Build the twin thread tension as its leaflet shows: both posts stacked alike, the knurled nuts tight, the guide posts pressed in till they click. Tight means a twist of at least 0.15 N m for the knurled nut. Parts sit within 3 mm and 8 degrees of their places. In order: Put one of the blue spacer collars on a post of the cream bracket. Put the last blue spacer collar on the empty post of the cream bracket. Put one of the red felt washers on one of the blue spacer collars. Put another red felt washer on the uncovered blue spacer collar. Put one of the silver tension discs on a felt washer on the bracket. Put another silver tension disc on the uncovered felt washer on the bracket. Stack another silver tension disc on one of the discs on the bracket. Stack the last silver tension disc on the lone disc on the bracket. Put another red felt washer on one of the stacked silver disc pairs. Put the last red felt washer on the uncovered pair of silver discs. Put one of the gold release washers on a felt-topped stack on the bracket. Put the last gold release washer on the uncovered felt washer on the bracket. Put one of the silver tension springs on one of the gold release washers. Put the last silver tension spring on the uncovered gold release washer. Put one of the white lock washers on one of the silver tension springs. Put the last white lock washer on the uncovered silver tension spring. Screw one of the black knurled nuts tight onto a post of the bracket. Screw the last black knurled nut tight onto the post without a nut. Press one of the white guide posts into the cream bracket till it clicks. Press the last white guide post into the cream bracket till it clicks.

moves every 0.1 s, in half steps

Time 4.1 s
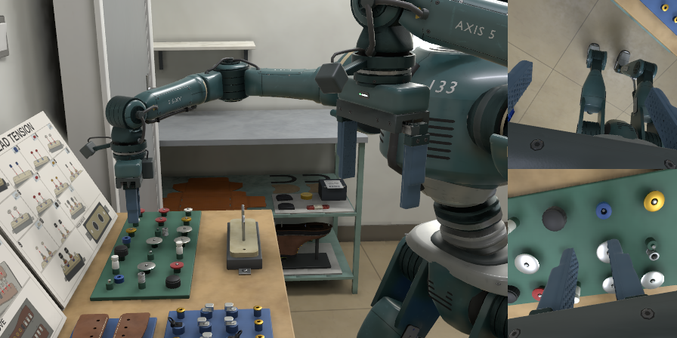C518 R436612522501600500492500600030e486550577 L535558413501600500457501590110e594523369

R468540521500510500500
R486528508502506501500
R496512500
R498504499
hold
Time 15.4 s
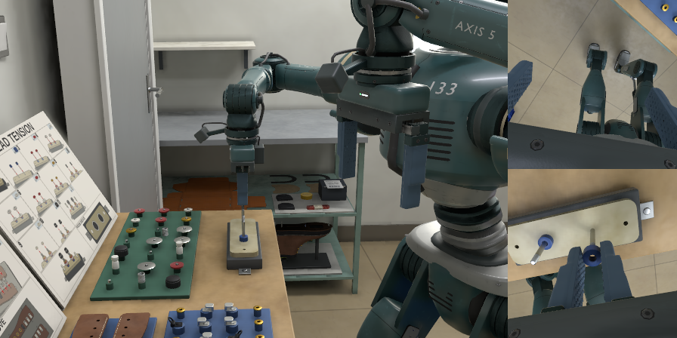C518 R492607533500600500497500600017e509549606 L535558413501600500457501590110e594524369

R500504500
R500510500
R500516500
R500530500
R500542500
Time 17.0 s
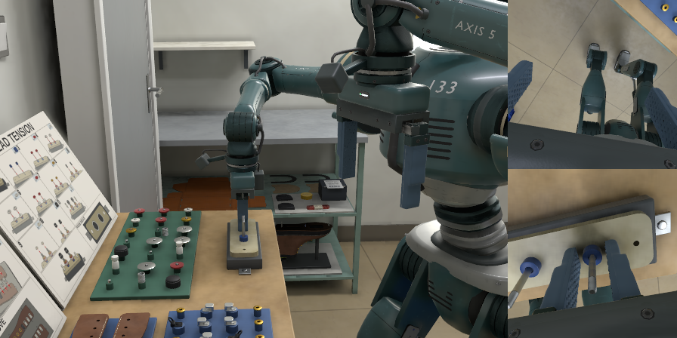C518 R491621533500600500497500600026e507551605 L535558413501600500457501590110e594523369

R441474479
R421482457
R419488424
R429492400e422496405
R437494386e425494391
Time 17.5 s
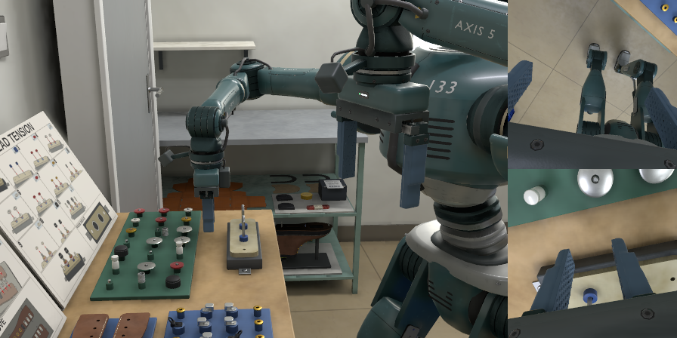C518 R473616519500600500497500600038e494550590 L535558413501600500457501590110e594523369

R440498385e436494388
R451510403
R462520427
R478526456
R491526484
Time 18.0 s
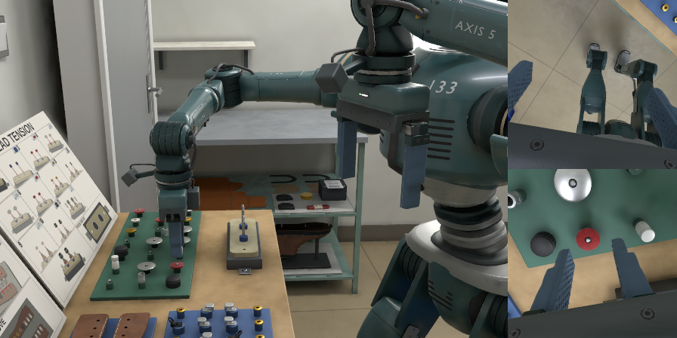C518 R461619497500600501497499600038e482551567 L535558413501600500457501590110e594523369

R496518498
hold
hold
hold
R501510498
R501520498
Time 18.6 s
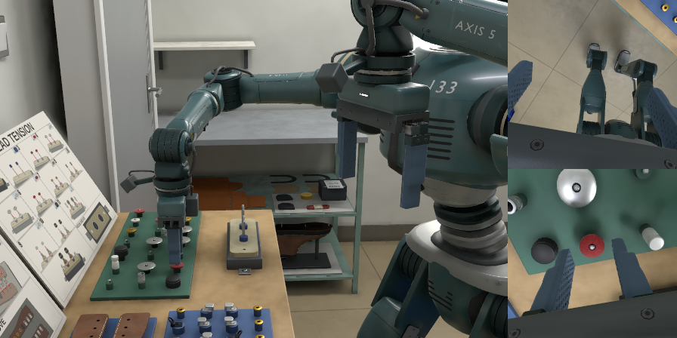C518 R461622497500600500497500600038e482553567 L535558413501600500457501590110e594523369

R500524500
R499518502
R500508500
hold
hold
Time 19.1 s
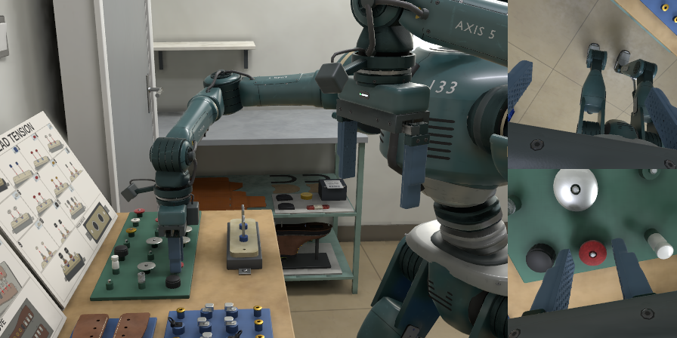C518 R461625496500600500497500600038e482554566 L535558413501600500457501590110e594523369

R500500500498500499482
hold
R499500502500500500500
hold
hold
hold
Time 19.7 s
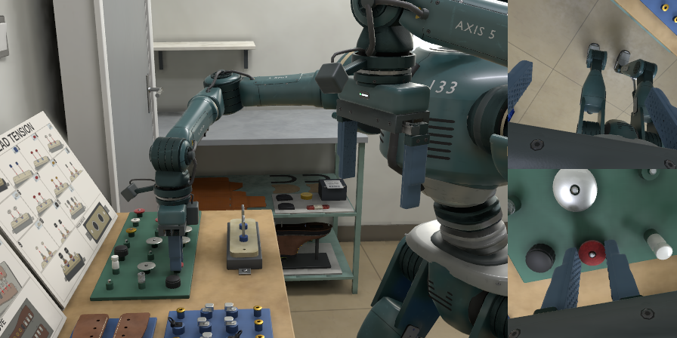C518 R461625497500600500497500600025e482554567 L535558413501600500457501590110e594523369

R500482500500500500494
R504464502
R524450515
R549448531
R571450550
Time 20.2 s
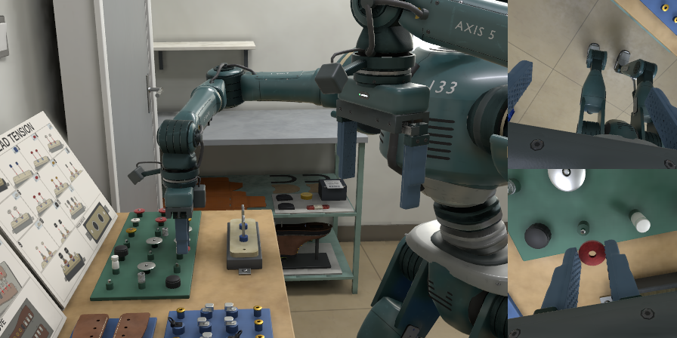C518 R466616500500600500497500600024e484551572 L535558413501600500457500590110e594523369

R584456559
R591462563
R591464563
R578474554
R559486541e529488539
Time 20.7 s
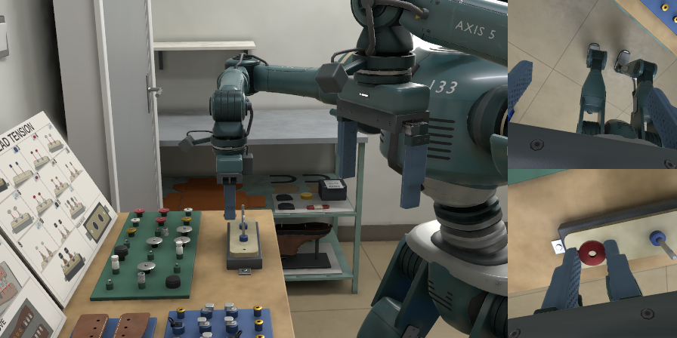C518 R488606515499600499497501600024e493548589 L535558413501600500457500590110e594523369

R535500524e516494525
R516508509
R505510503
hold
hold
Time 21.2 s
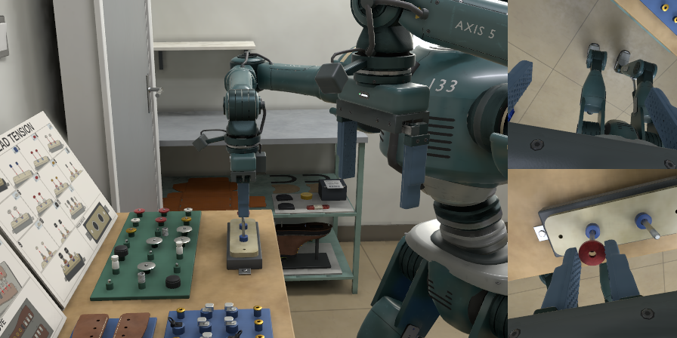C518 R493607518500600500497500600024e495547592 L535558413501600500457501590110e594523369

hold
R498502499
R498504499
R500508500
R500514500
R500526500
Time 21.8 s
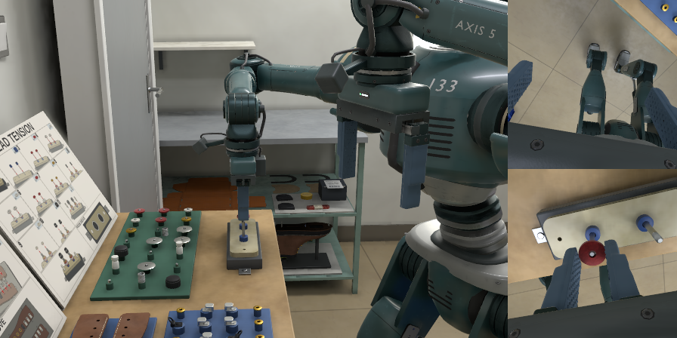C518 R493610518500600500497500600024e495548592 L535558413501600500457501590110e594523369

R500534500
R500538500
R500538500
R500530500
R500520500500500500515
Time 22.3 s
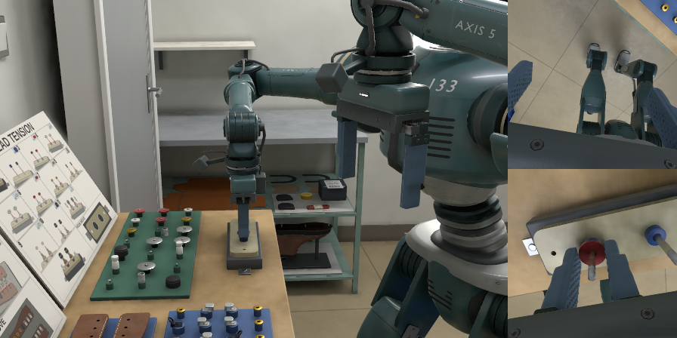C518 R493619518500600500497500600025e495551592 L535558413501600500457501590110e594523369

R500508500500500500509
R500502500
hold
hold
hold
hold
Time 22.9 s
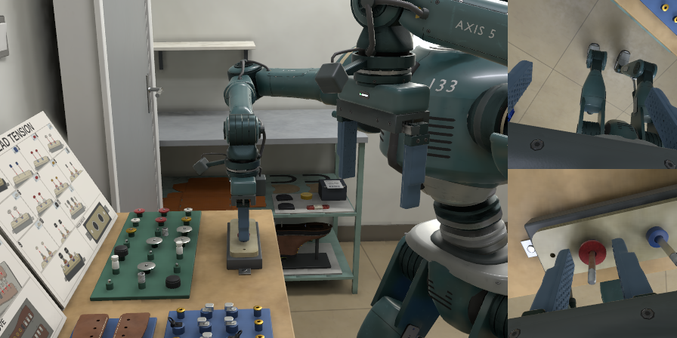C518 R493619518500600500497500600034e495552591 L535558413501600500457501590110e594523369

hold
hold
hold
R487486500
R469474499500500500504
R441476509
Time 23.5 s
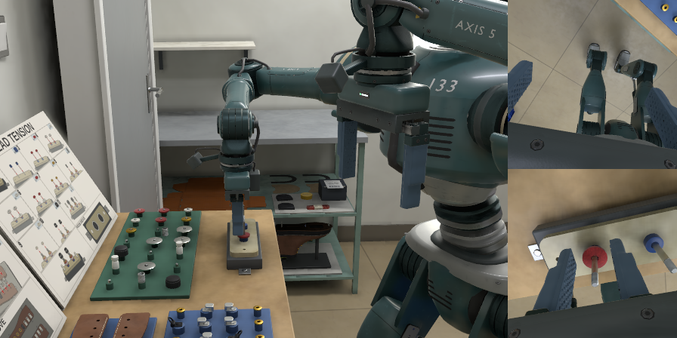C518 R488616518500600500497500600037e495551592 L535558413501600500457501590110e594523369

R417488523
R405498549
R404504571
R409506583
R412508586
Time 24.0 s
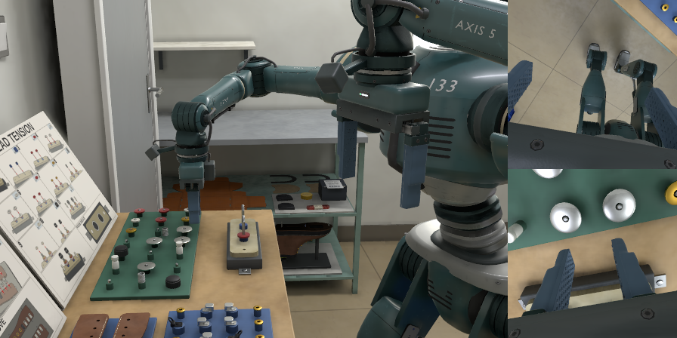C518 R465616534501600500497500600037e500550598 L535558413501600500457501590110e594523369

R412510586
R413510585
R424512573
R441514559e496498498
R463518535e496496498
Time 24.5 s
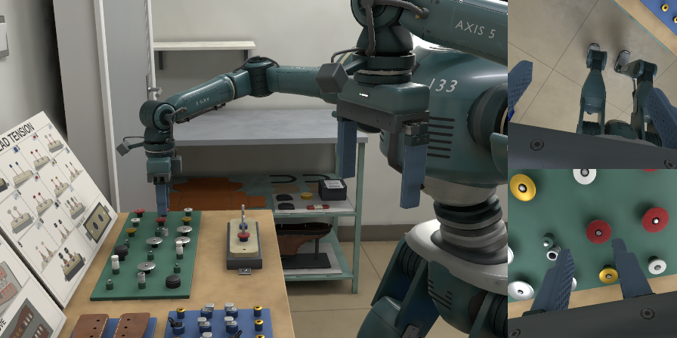C518 R446619553501600500497500600037e502550600 L535558413501600500457501590110e594523369

R482516515
R494512506
R499504502
hold
hold
R499512497
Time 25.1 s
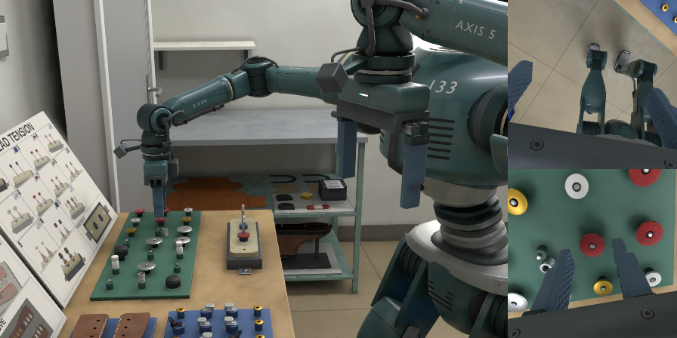C518 R445621554500600500497500600037e502550600 L535558413501600500457501590110e594523369

R499522497
R500522500
R499516502
hold
hold
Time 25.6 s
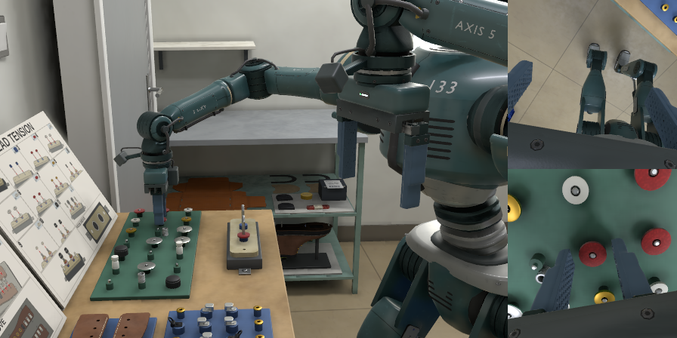C518 R445625554500600500497500600037e501551599 L535558413501600500457501590110e594523369

hold
R500500500500500500482
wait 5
R500500500500500500495
hold
hold
hold
hold
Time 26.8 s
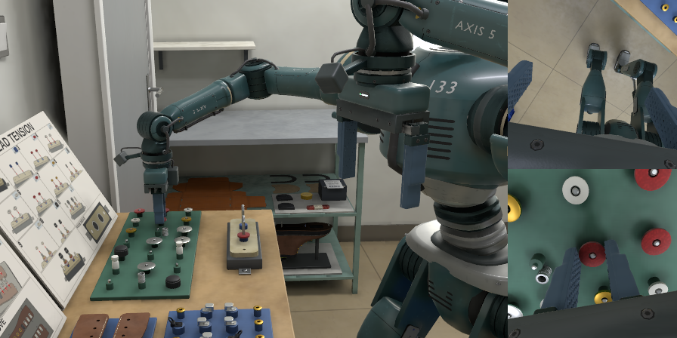C518 R445625554500600500497500600025e501551599 L535558413501600500457501590110e594523369

R500482500
R505464498
R527450488
R556452476
R583458465
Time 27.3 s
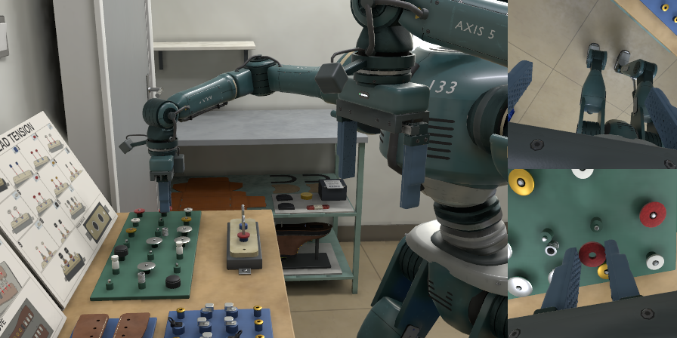C518 R450617551500600500497500600025e504550602 L535558413501600500457501590110e594523369

R600466459
R607470454
R606472455
R606472455
R606474455
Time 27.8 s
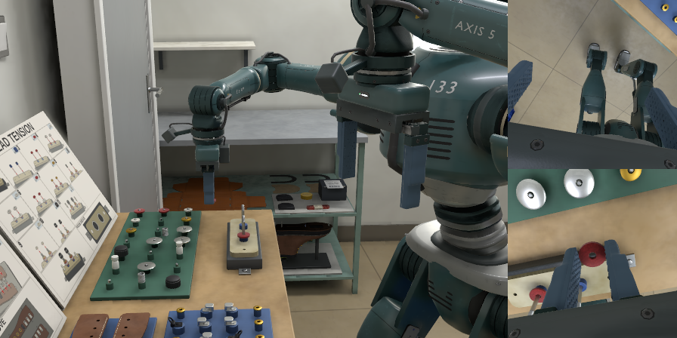C518 R477608540500600500497500600025e510549607 L535558413501600500457501590110e594523369

R589482462
R568494471
R539504483
R518510492
hold
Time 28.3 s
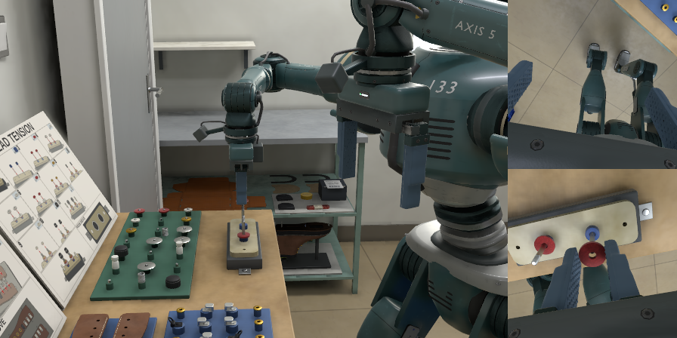C518 R492607533500600500497500600025e509549606 L535558413501600500457501590110e594523369

hold
hold
R500504500
R500506500
R500510500
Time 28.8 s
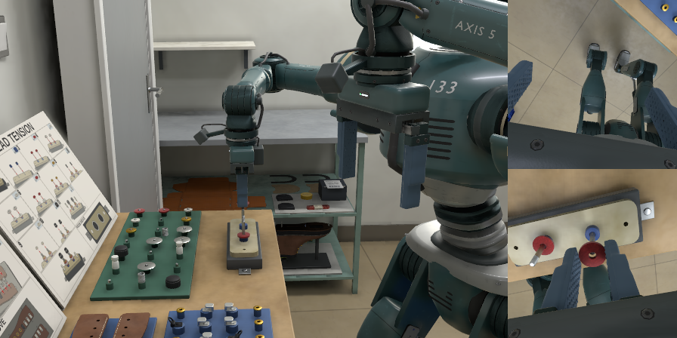C518 R492608533500600500497500600025e509549606 L535558413501600500457501590110e594523369

R500514500
R500526500
R500534500
R500540500
R500538500
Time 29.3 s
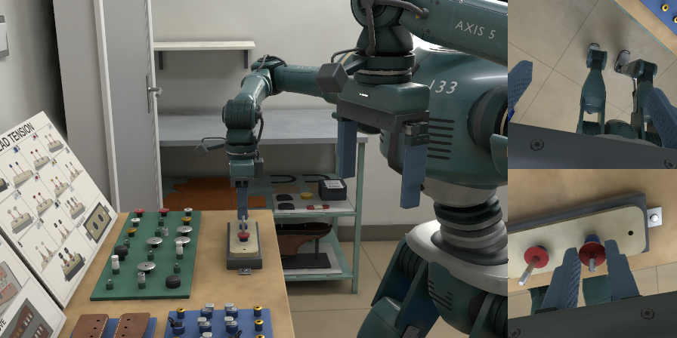C518 R492616533500600500497500600025e508550605 L535558413501600500457501590110e594523369

R500528500
R500518500500500500515
R500510500499498502509
R500504500
R500500500500500500500
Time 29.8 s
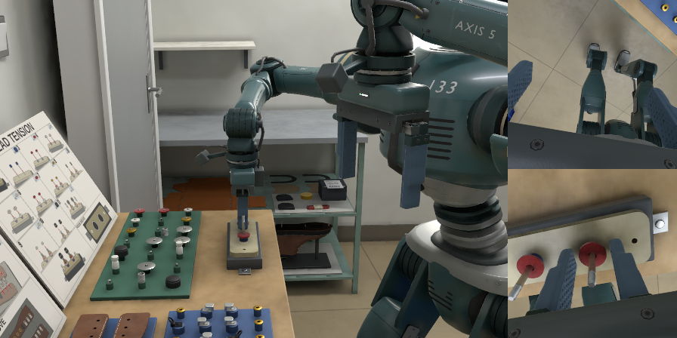C518 R492620533500600500496500600034e508551605 L535558413501600500457501590110e594523369

hold
hold
R489486499
R474474497500500500512e491488495
R445476493
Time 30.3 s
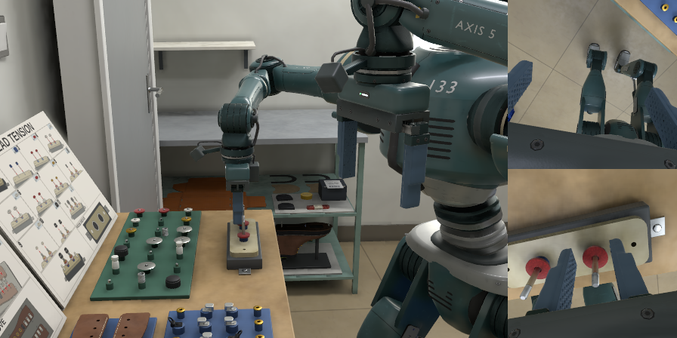C518 R488616533500600500497500600038e507550605 L535558413501600500457501590110e594523369

R418488487
R402502479
R397510471
R412518470
R428520474e464502458
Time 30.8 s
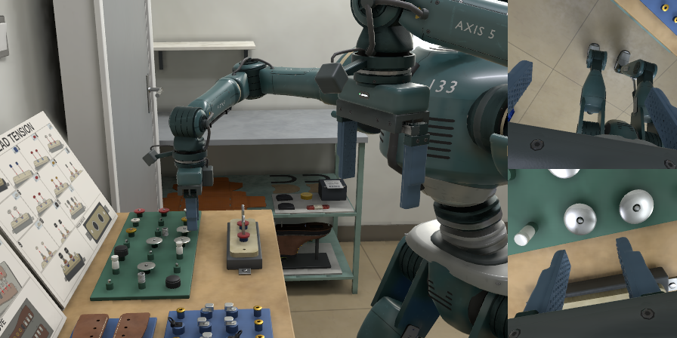C518 R464618527501600500497500600046e497551595 L535558413501600500457501590110e594523369

R457522483e476500469
R481518494
R494512499
hold
hold
hold
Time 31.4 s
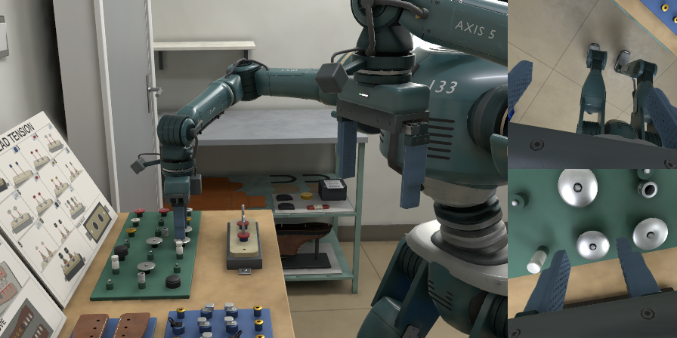C518 R460621526500600500497500600046e494551590 L535558413501600500457501590110e594523369

R502512501
R503522499
R501522498
R500516500
hold
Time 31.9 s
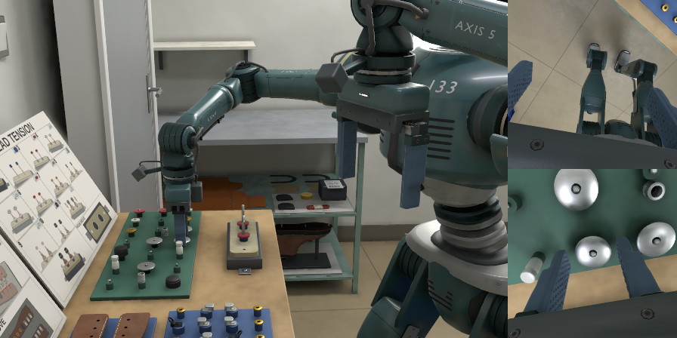C518 R460625526500600500497500600046e494552590 L535558413501600500457501590110e594523369

hold
hold
R498500499500500500482
hold
hold
hold
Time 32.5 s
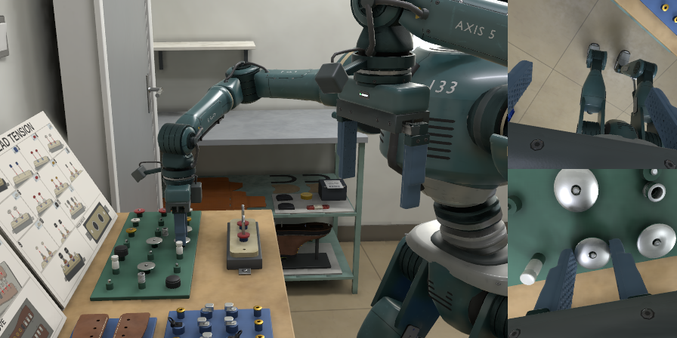C518 R460625525500600500497500600033e493552590 L535558413501600500457501590110e594523369

hold
R500500500500500500495
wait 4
R500484500
R504466500
R523452495
R547448489
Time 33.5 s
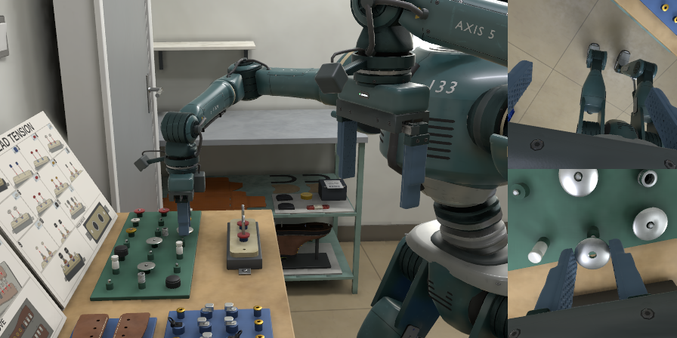C518 R463618525500600500497500600033e494551591 L535558413501600500457501590110e594523369

R570450484
R587456482
R598460478
R596464479
R581474480
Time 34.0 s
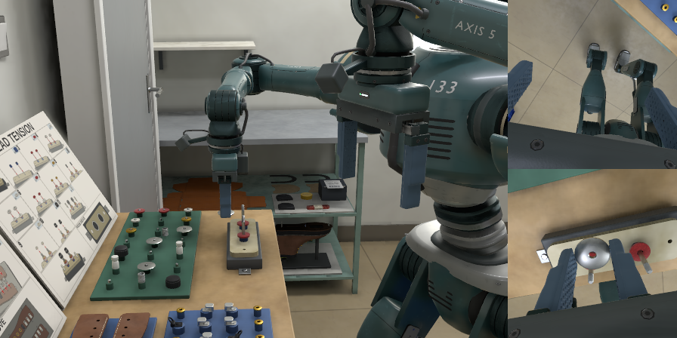C518 R486607519499600500497500600033e496548594 L535558413501600500457501590110e594523369

R562486486e494490490
R537500491
R516508495
hold
hold
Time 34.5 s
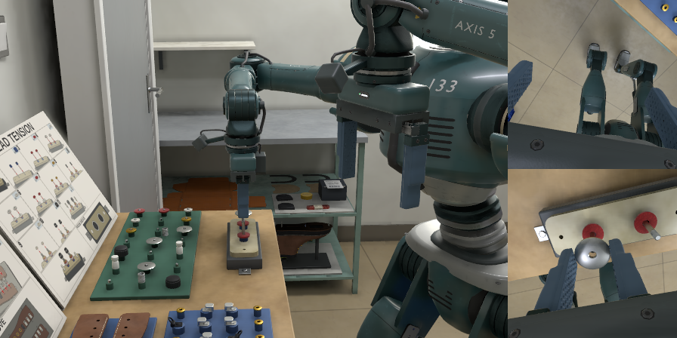C518 R492607517500600500497500600033e495547592 L535558413501600500457501590110e594523369

hold
R500504500
R499506502
R499510502
R500512500
R500522500
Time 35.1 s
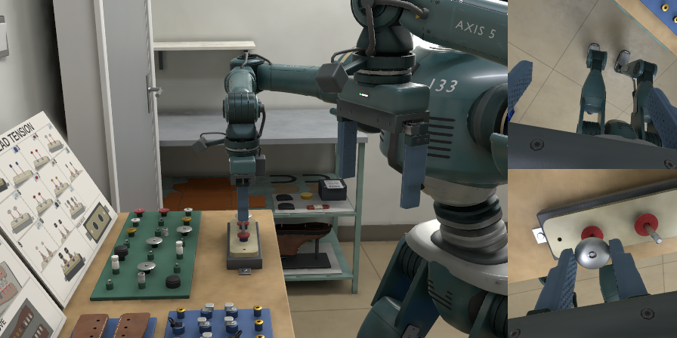C518 R492609518500600500497500600033e495548592 L535558413501600500457501590110e594523369

R500532500
R500536500
R500534500
R500526500
R500518500500500500514
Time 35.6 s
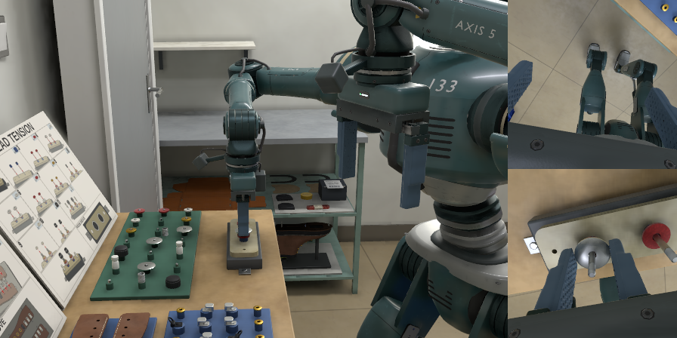C518 R492617518500600500497500600033e495551592 L535558413501600500457501590110e594523369

R500510500500500500509
hold
hold
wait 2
R485484499
R463474501500500500504
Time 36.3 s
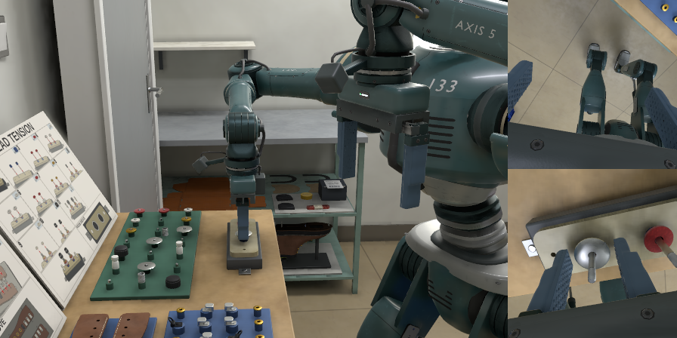C518 R491618518500600500497500600042e495551591 L535558413501600500457501590110e594523369

R431478515
R406490535
R397504564
R402516583
R417520582
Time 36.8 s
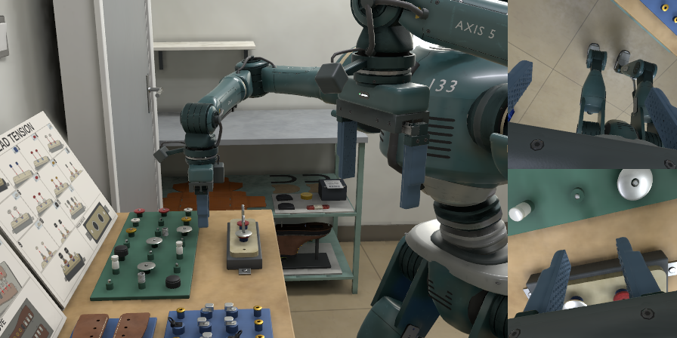C518 R469616530501600500497500600046e499550597 L535558413501600500457501590110e594523369

R433522568
R459522542
R481522522
R494514506
hold
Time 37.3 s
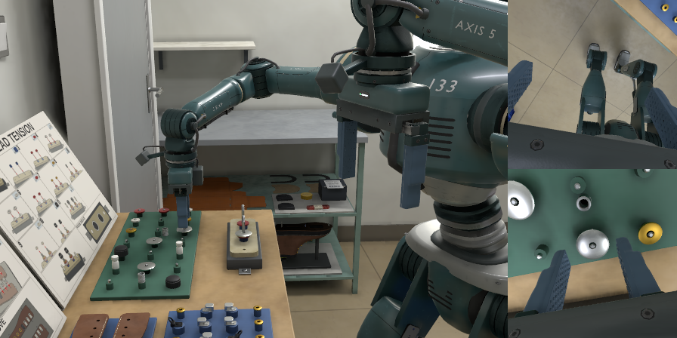C518 R460621540500600500497500600046e502551600 L535558413501600500457501590110e594523369

hold
hold
R500510500
R500520500
R500522500
R500516500
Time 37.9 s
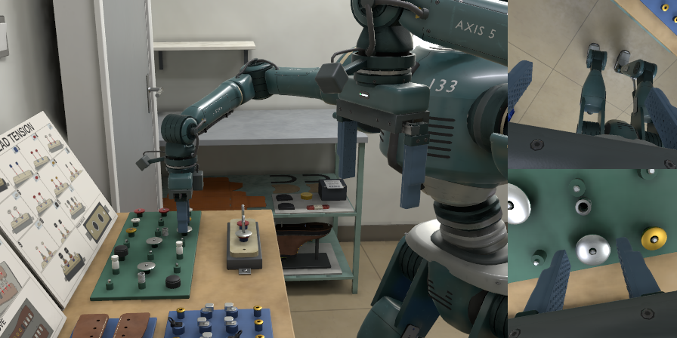C518 R460624540500600500497500600046e502552599 L535558413501600500457501590110e594523369

hold
R500504500
hold
R500500500500500500482
hold
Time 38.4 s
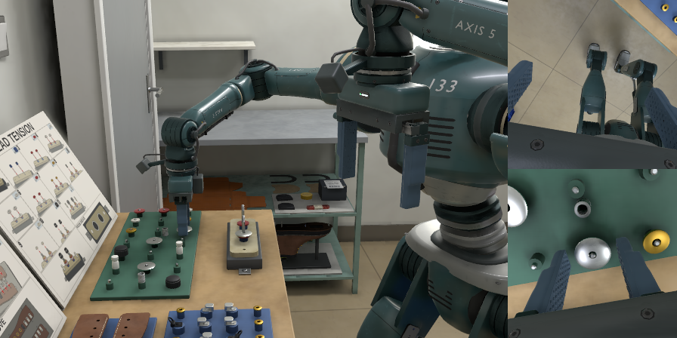C518 R460626540500600500497500600044e501552599 L535558413501600500457501590110e594523369

hold
hold
hold
hold
R500500500500500500495
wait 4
R500484500e499488502
R503466499
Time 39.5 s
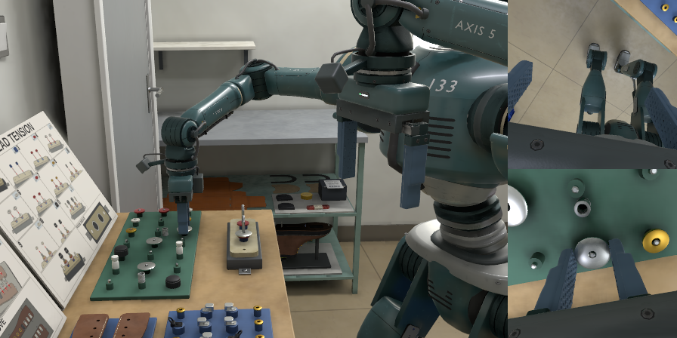C518 R460625540500600500497500600033e501551599 L535558413501600500457501590110e594523369

R521450495
R548448492
R571450486
R587456482
R595462481
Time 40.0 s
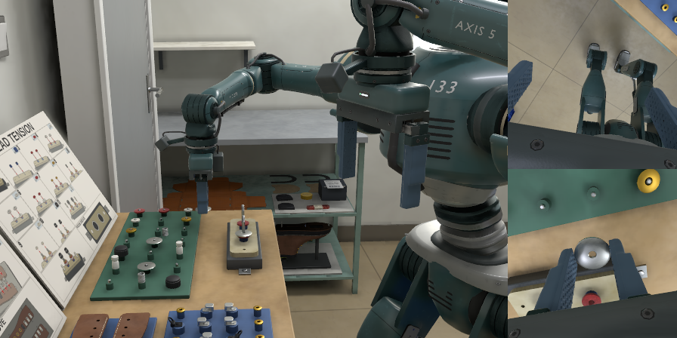C518 R473612537500600500497500600033e506549604 L535558413501600500457501590110e594523369

R595464481
R581474485
R564486487
R538500493
R515508497
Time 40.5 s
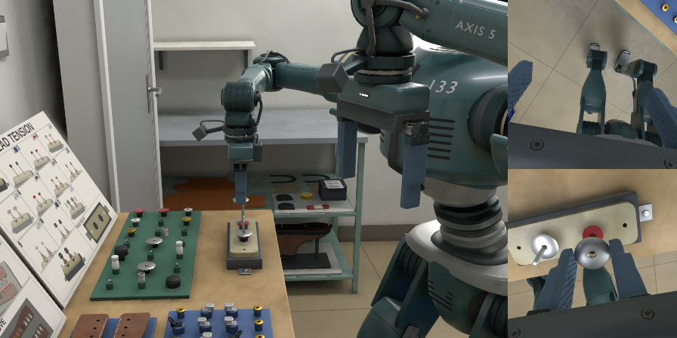C518 R492606533500600500497500600033e509548606 L535558413501600500457501590110e594523369

R503508499
hold
R500502500
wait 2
R500502500
R500504500
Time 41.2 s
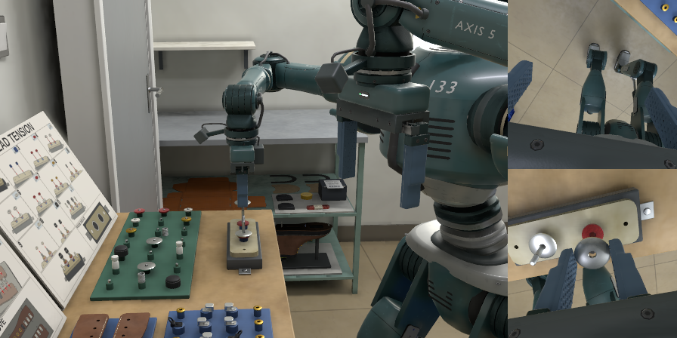C518 R492608533500600500497500600033e509549606 L535558413501600500457501590110e594523369

R500508500
R500514500
R500522500
R500532500
R500536500
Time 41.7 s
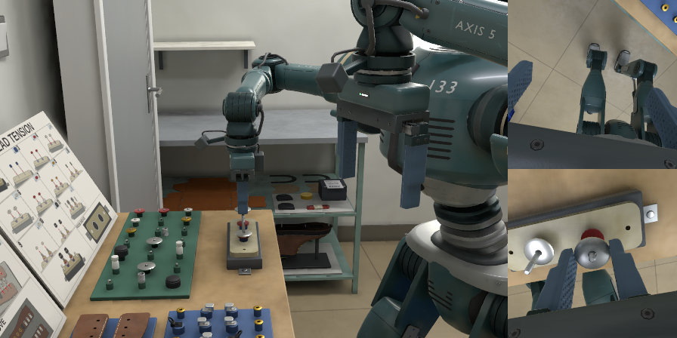C518 R492612533500600500497500600033e509549606 L535558413501600500457501590110e594523369

R500534500
R500526500
R500516500500500500514
R501508498500500500509
hold
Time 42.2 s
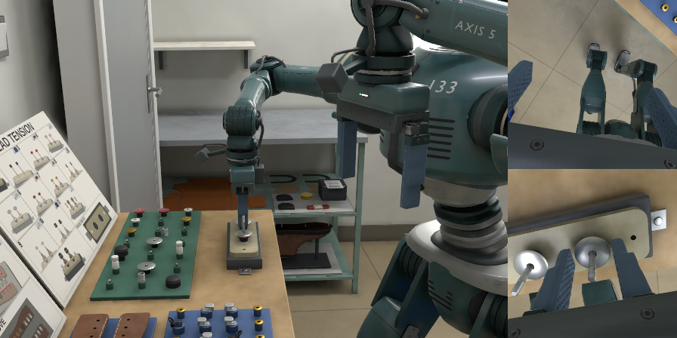C518 R492618533500600500497500600041e508551605 L535558413501600500457501590110e594523369

hold
hold
hold
R488488500
R470476500500500500504
R439476494
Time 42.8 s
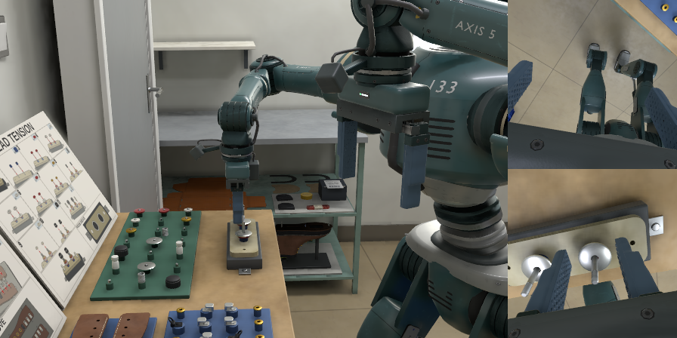C518 R488615533500600500497500600046e508550605 L535558413501600500457501590110e594523369

R413486489
R395498484e457492463
R389508478e452492451
R385514474
R387516473
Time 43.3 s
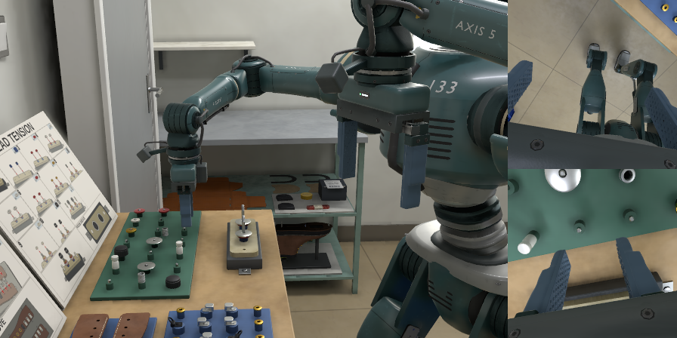C518 R460616528501600500497500600046e497549594 L535558413501600500457501590110e594523369

R401518478
R421520482
R454520489
R478520495
hold
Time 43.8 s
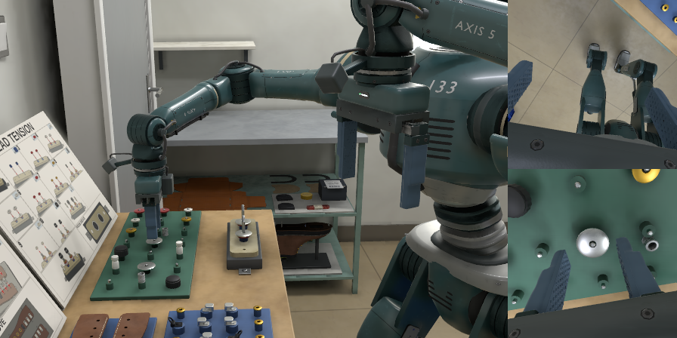C518 R446621525501600500497500600046e489551584 L535558413501600500457501590110e594523369

R497504501
R500500500499500502500
hold
hold
R500512500
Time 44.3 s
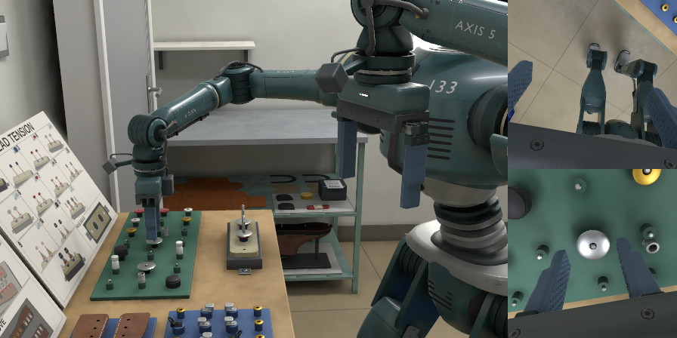C518 R446621525500600500497500600046e490552584 L535558413501600500457501590110e594523369

R500522500
R500524500
R500516500
R500508500
hold
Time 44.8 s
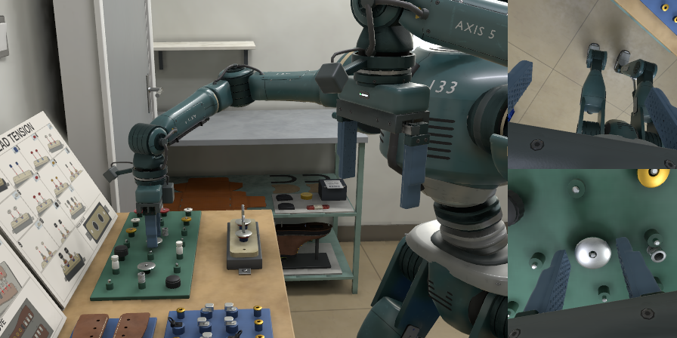C518 R446625525500600500497500600046e489553583 L535558413501600500457501590110e594523369

hold
R500500500500500500482
hold
hold
hold
hold
R500500500500500500495
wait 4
